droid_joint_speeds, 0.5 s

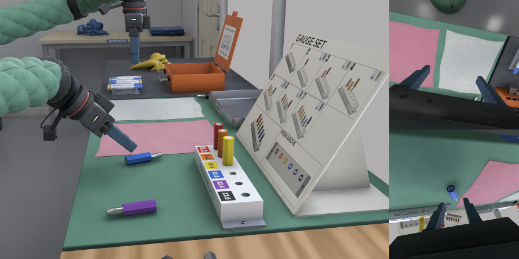R joints 104 62 -106 141 -132 62 -108, 629 -169 55, 66 26 -71, -36 93 0, 43. L joints 107 54 -89 119 106 -98 66, 643 221 180, 0 0 -100, 0 100 0, 110. Torso joints 462. Base. Camera 692 -1043 362, 9 95 -31, 100 -10 0

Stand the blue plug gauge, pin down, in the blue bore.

[-0.10, -0.06, -0.06, -0.07, -0.16, -0.05, 0.06, 0.61, 0.00, 0.00, 0.00, 0.00, 0.00, 0.00, 0.00, 0.00, 0.002, 0.000, 0.000, 0.000]
